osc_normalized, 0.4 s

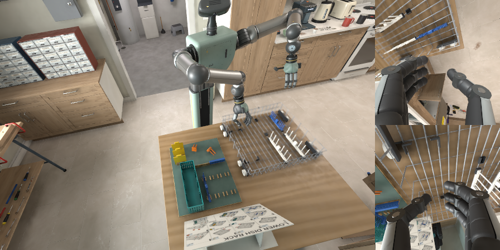R 505 -30 163, 39 3 -92, 27 95 15, 24, tips 0 -22 145, 23 20 147, 0 20 146, -23 20 146. L 471 343 301, 28 1 -96, -73 64 -21, 35, tips 0 27 145, 23 -26 146, 0 -26 146, -23 -26 147. Base. Camera 1041 -611 1014, -62 23 -75, 44 89 -10

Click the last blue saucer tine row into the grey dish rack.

[0.297, -0.576, -0.048, -0.003, 0.078, 0.012, 0.61, 0.000, 0.000, 0.000, 0.000, 0.000, 0.000, 0.000, 0.000, 0.000, 0.000, 0.000, 0.000, 0.001, 0.000, 0.000, 0.000, 0.000, 0.000, 0.43, 0.000, 0.000, 0.000, 0.000, 0.000, 0.000, 0.000, 0.000, 0.000, 0.000, 0.000, 0.000, 0.000, 0.000, 0.000]
